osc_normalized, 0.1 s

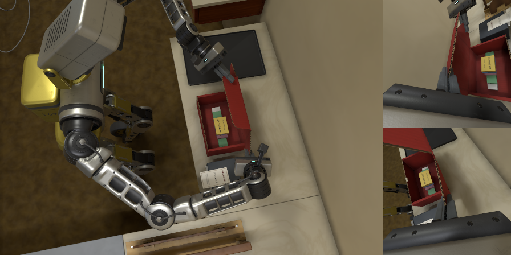R 562 -240 158, 8 63 -77, 99 -12 1, 2. L 518 1 249, 64 -65 -41, -59 -6 -81, 2. Base. Camera 354 -475 1204, 2 31 -95, 100 -9 -1

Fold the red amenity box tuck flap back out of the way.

[0.000, 0.000, 0.000, 0.000, 0.000, 0.000, 1.00, -0.008, -0.001, -0.012, 0.011, -0.109, -0.003, 1.00, 0.000, 0.000, 0.000]
